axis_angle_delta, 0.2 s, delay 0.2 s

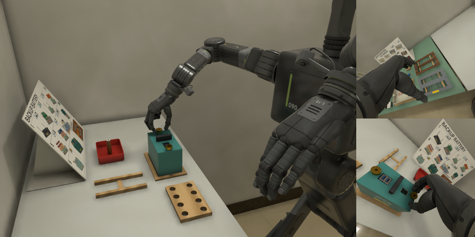R 396 -370 126, -1 -1 -100, 100 -8 -1, 33, tips 16 23 125, 24 71 125, 6 70 125, -10 40 65, -21 38 58. L 417 281 340, 0 0 -100, -100 0 0, 96, tips 15 12 123, 21 -106 124, 4 -106 125, -13 -107 122, -28 -104 102. Base. Camera 751 561 627, -38 -82 -42, -91 42 0

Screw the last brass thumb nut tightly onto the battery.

right position: 0.1 -0.1 0.0; rotation: 0.02 0.00 1.00 36.9; gripper: 3.3; thumb: 0.0 0.0 0.0; index: 0.0 0.0 0.0; middle: 0.0 0.0 0.0; ring: 0.0 -0.1 0.0; little: 0.0 0.1 0.1
left position: 0.0 0.0 0.0
base: 0.0 0.0 0.0
